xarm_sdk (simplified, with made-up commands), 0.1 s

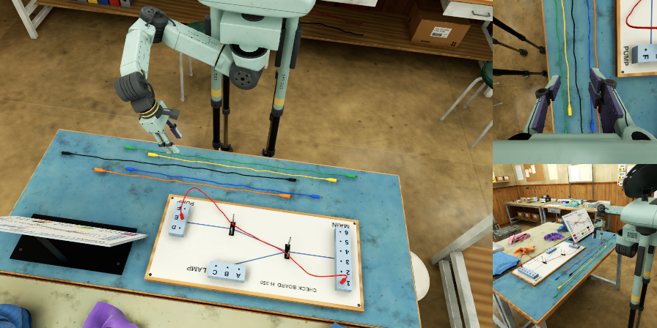R 552 -195 944, -3 37 -93, 100 -6 -5, 50. Base. Camera 1247 90 1860, -58 -3 -82, -14 99 5
arm.set_servo_cartesian([552.2, -194.6, 944.2, -176.9, -21.6, 85.5])
arm.set_gripper_position(356)
base.move(0.0, 0.0, 0.0)

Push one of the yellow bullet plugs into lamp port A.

arm.set_servo_cartesian([532.9, -252.1, 925.2, -179.1, -9.0, 88.6])
